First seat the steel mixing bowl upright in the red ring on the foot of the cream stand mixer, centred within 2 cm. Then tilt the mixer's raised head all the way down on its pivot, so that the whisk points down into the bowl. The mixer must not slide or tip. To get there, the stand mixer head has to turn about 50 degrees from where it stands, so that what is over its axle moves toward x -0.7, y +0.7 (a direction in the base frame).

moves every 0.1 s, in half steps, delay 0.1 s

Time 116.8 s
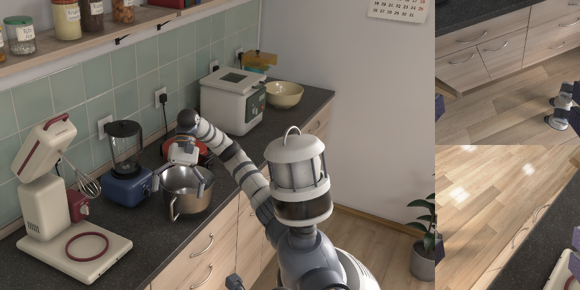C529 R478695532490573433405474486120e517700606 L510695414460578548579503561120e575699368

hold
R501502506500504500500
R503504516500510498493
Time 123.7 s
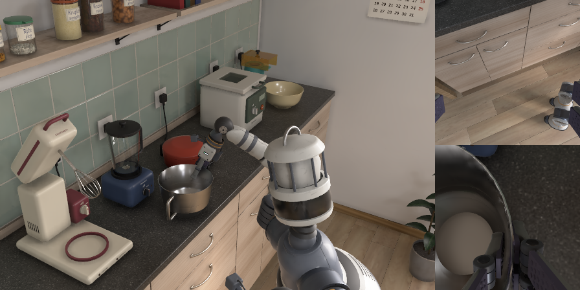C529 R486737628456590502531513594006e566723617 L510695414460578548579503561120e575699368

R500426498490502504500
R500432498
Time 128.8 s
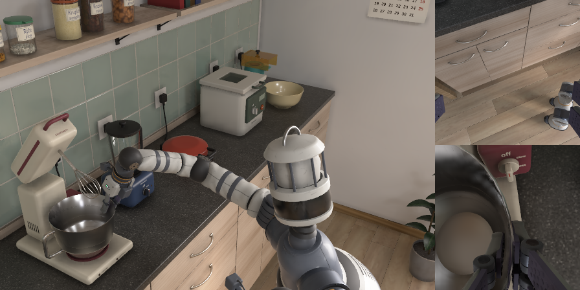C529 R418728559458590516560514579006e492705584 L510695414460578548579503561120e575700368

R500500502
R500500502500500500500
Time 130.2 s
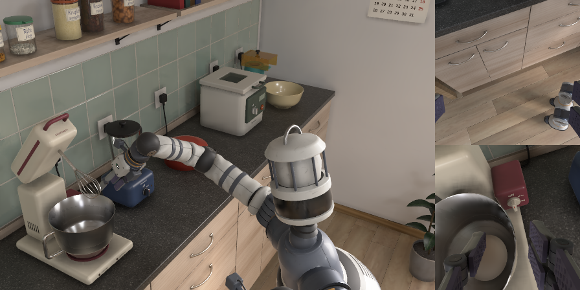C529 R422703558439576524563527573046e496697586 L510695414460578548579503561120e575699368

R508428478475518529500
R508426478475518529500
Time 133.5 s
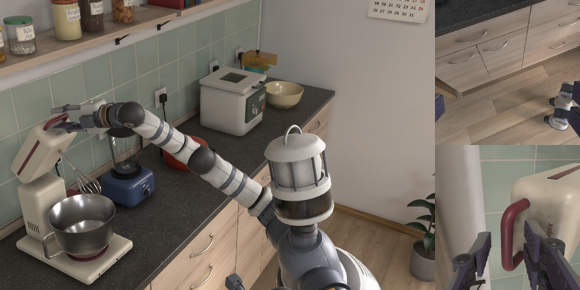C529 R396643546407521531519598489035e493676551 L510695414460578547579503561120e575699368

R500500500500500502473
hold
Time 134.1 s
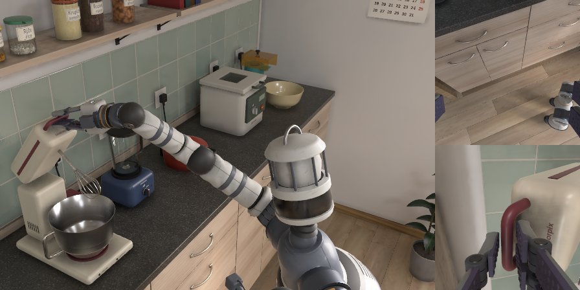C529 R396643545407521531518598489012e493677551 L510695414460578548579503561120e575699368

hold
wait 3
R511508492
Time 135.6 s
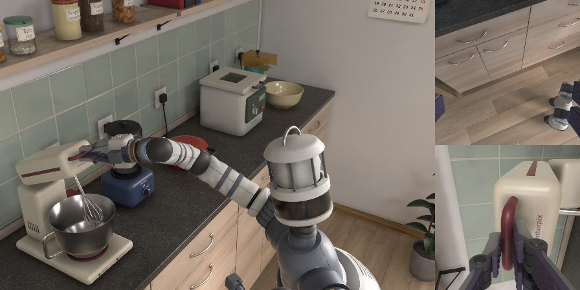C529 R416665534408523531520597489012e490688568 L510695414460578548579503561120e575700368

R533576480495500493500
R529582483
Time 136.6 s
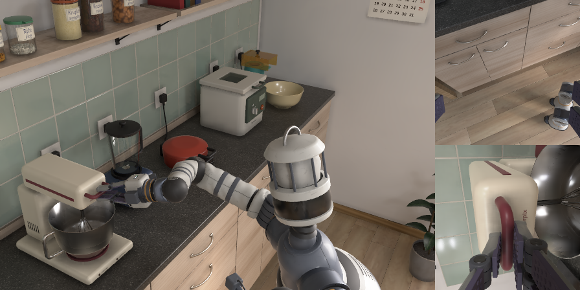C529 R425692528408526530523596487012e488700574 L510695414460578548579503561120e575699368

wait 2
R502510500498500498524
hold
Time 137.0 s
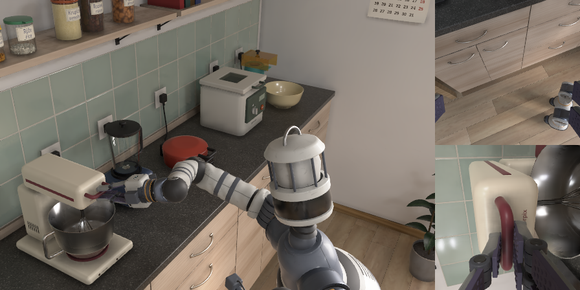C529 R425692528408526530523596487012e488700574 L510695414460578548579503561120e575700368

hold
hold
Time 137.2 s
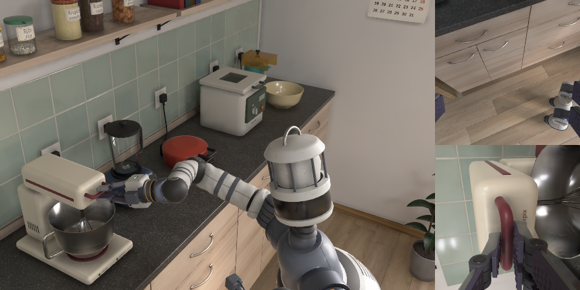C529 R426693528408526530523596487018e488700574 L510695414460578548579503561120e575700368

hold
R500500500500500498500
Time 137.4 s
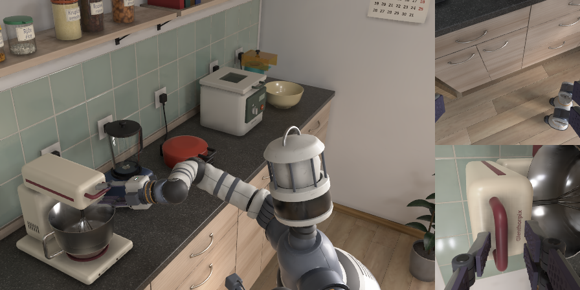C529 R426693528409527530524596486036e488701574 L510695414460578548579503561120e575700368

R508496497
R519492493
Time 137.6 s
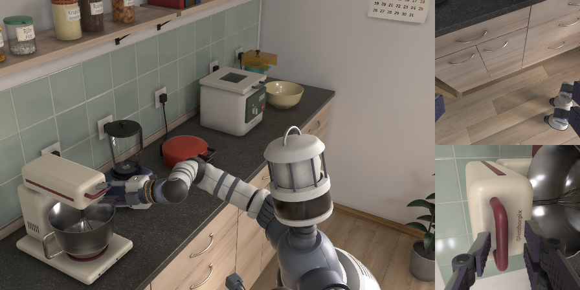C529 R426693528409528530524596486036e488700574 L510695414460578548579503561120e575700368

R537480491500500500509
R554468497e510468498
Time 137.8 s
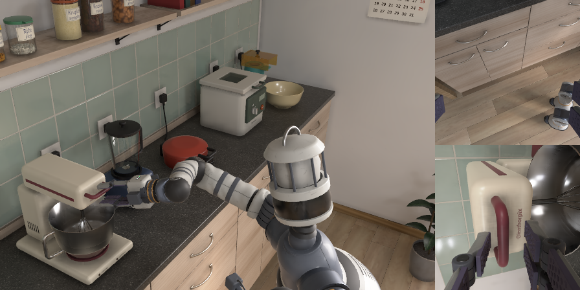C529 R428692528409528530525596486036e488700574 L510695414460578548579503561120e575700368

R559458514500500500534e525452516
R553454537e537454536 Le506496501
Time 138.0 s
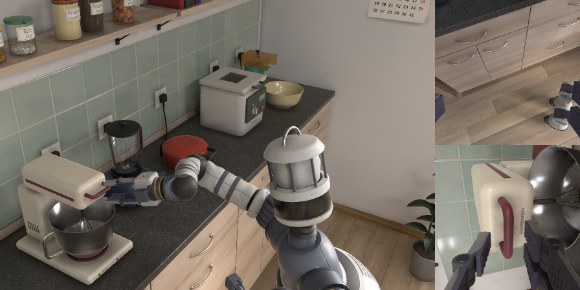C529 R435688528409527530524596486036e490695574 L510695414460578548579503561120e575700368

R539456550500502500540e538466544
R524474543500502498540e526486534
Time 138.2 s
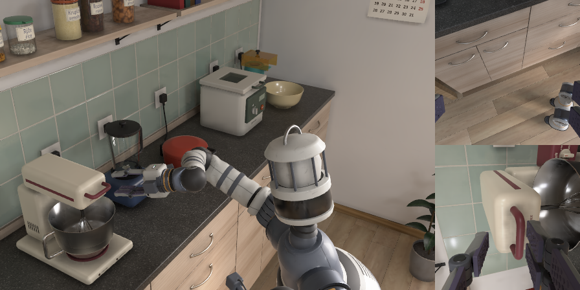C529 R439684531408527530524596486049e492692577 L510695414460578548579503561120e576699369

R513478526
R506490511
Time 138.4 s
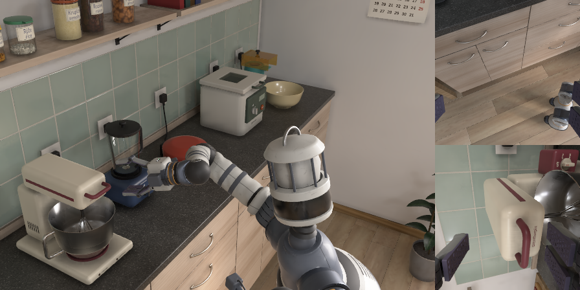C529 R441681536409527530524596486080e495690581 L510695414460578548579503561120e576699369

hold
R500500502500500500500
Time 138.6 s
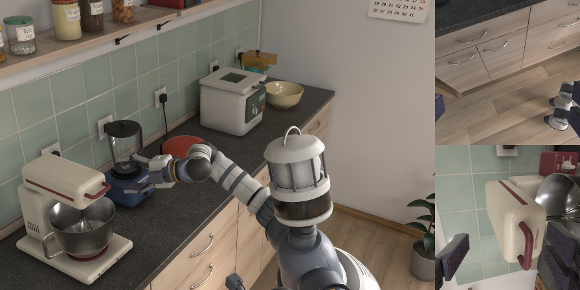C529 R441681536409527530524596486080e496690581 L510695414460578548579503561120e576699369

hold
R500500500
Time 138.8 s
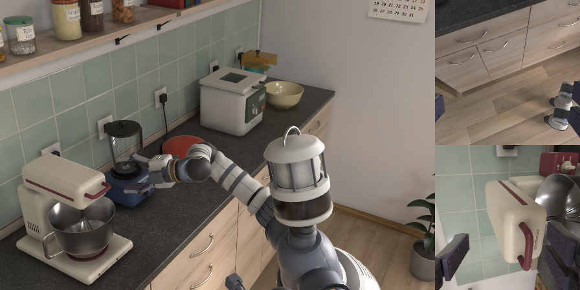C529 R441681536409527530524596486080e496690581 L510695414460578548579503561120e576699369

hold
hold
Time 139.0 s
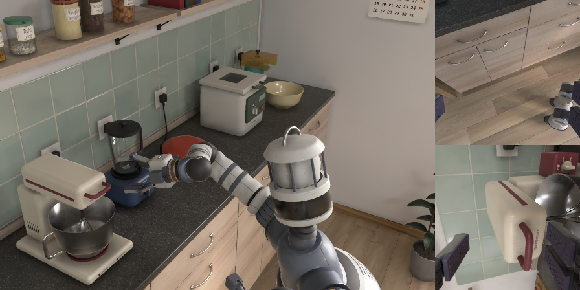C529 R441681536409527530524596486080e496690581 L510695414460578548579503561120e576699369

hold
hold
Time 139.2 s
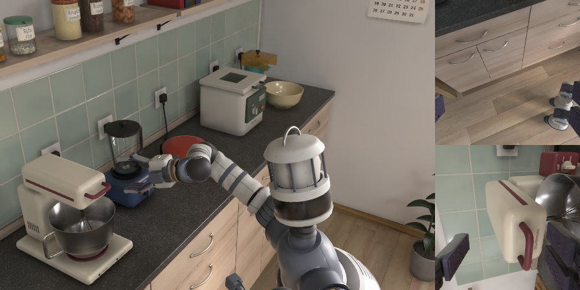C529 R441681536409527530524596486080e496690581 L510695414460578548579503561120e576699369

hold
hold
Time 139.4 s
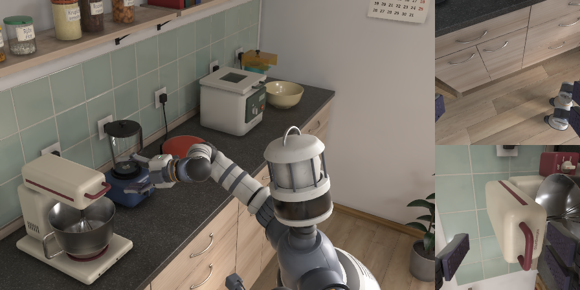C529 R441681536409527530524596486080e496690581 L510695414460578548579503561120e576699369

hold
hold
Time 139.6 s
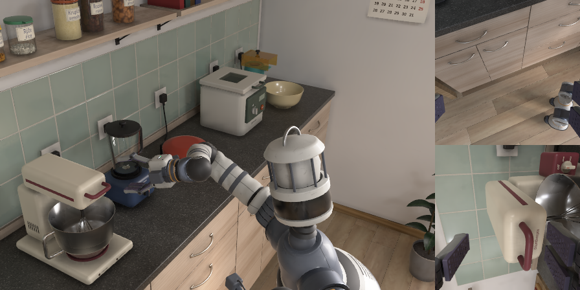C529 R441681536409527530524596486080e496690581 L510695414460578548579503561120e576699369

done
